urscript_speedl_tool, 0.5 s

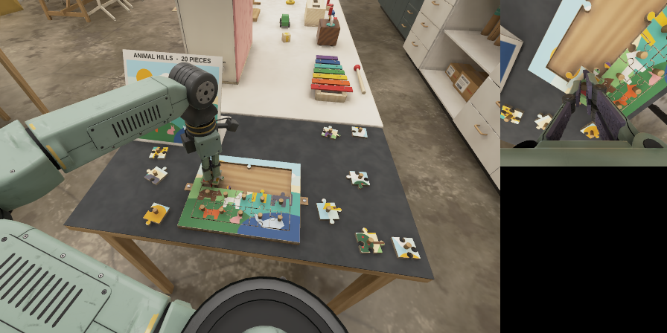R -105 475 398, 0 100 0, 48 0 -88, 8. Base. Camera 529, 0 75 66, 100 0 0

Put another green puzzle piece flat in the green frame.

speedl(in_tool([0.001, 0.000, 0.014, 0.00, 0.00, -0.02]), a=5)
rq_move(255)
set_base([0.000, 0.000, 0.000])
